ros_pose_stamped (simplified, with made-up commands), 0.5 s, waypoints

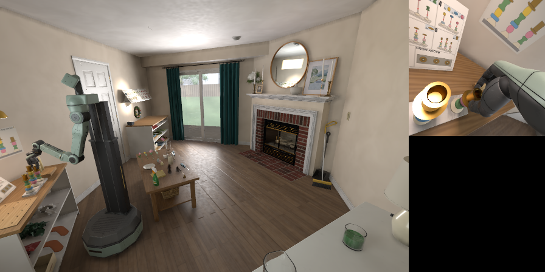R 147 -569 169, -2 -1 -100, -8 -100 1, 19, tips 18 29 148, 21 81 149, 8 53 84, -14 50 75. Base. Camera 1353 1292 853, -94 -16 -29, -15 99 -4
pose: {position: {x: 0.1473, y: -0.5694, z: 0.1690}, orientation: {x: 0.999, y: -0.041, z: -0.007, w: 0.004}}
gripper: {position: 0.0194}
thumb: {thumb_x: 0.0184, thumb_y: 0.0289, thumb_z: 0.1478}
index: {index_x: 0.0215, index_y: 0.0814, index_z: 0.1494}
middle: {middle_x: 0.0084, middle_y: 0.0534, middle_z: 0.0843}
ring: {ring_x: -0.0139, ring_y: 0.0502, ring_z: 0.0747}
base: {forward: 0.0000, left: 0.0000, turn_left: 0.000}

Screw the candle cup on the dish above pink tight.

pose: {position: {x: 0.1470, y: -0.5696, z: 0.1690}, orientation: {x: 0.999, y: -0.041, z: -0.008, w: 0.003}}
gripper: {position: 0.0000}
thumb: {thumb_x: 0.0033, thumb_y: 0.0443, thumb_z: 0.1482}
index: {index_x: 0.0366, index_y: 0.0664, index_z: 0.1482}
middle: {middle_x: 0.0084, middle_y: 0.0534, middle_z: 0.0839}
ring: {ring_x: -0.0139, ring_y: 0.0502, ring_z: 0.0744}
base: {forward: 0.0000, left: 0.0001, turn_left: 0.000}
